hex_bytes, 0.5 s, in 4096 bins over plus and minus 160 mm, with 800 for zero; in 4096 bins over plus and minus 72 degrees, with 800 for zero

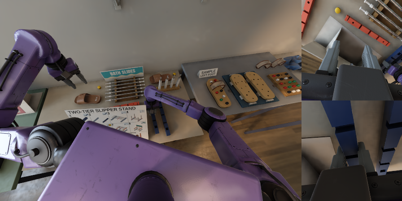R 14 708 255, 7 95 -29, 98 0 21, 26. L -366 417 311, 0 100 0, 84 0 55, 46. Base. Head 17 63. Camera 749, 0 89 45, 100 0 0

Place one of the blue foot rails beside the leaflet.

8358078B7800800800DE180080080080080080082E800800800800800
